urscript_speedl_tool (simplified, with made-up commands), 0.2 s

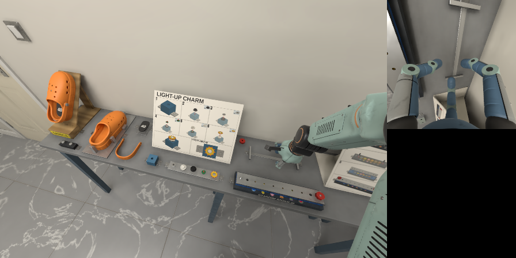R 395 634 379, 12 94 30, 63 -31 72, 43, tips 0 -29 147, 25 15 147, -26 15 146. Base. Camera 730, 0 76 65, 100 0 0

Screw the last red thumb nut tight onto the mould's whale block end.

speedl(in_tool([0.009, 0.003, 0.003, 0.00, 0.02, -0.14]), a=5)
rq_move(179)
set_thumb([0.000, 0.000, 0.000])
set_index([0.000, 0.000, 0.000])
set_middle([0.000, 0.000, 0.000])
set_base([0.000, 0.000, 0.00])
